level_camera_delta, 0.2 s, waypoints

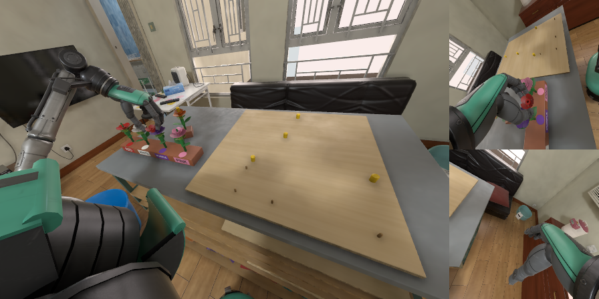R 498 82 -42, 0 100 0, 70 0 72, 96, tips 15 -12 123, 21 106 124, 4 106 125, -13 107 122, -28 104 102. L -277 206 425, 3 100 0, -100 3 -8, 32, tips 16 -22 124, 24 -70 126, 6 -69 125, -10 -41 62, -21 -40 56. Base. Head 45 30. Camera 1215, -10 62 78, 99 16 0

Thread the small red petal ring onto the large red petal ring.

R500500500 L460496527501481500486t499495499i500503499m500502500r500501501l500500500 B500500500
